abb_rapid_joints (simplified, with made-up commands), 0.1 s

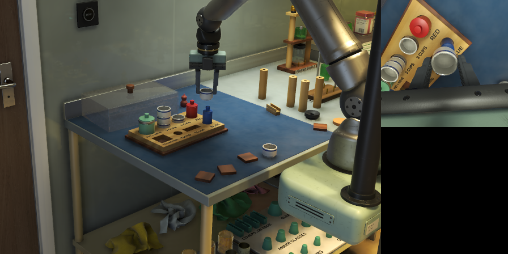R joints -5 35 -9 94 7 52 38, 590 -16 136, 0 0 -100, -70 -71 0, 41. Torso joints 474. Camera -627 1219 738, 66 -64 -39, -68 -73 3
MoveAbsJ [-5.0,34.5,-9.2,94.1,6.7,52.1,38.1], v10, fine, tool0;
g_MoveTo 41.0;
Set_torso [474.0];

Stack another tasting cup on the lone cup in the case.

MoveAbsJ [-7.5,39.8,-8.7,86.5,7.1,54.3,41.5], v400, fine, tool0;
g_MoveTo 37.0;
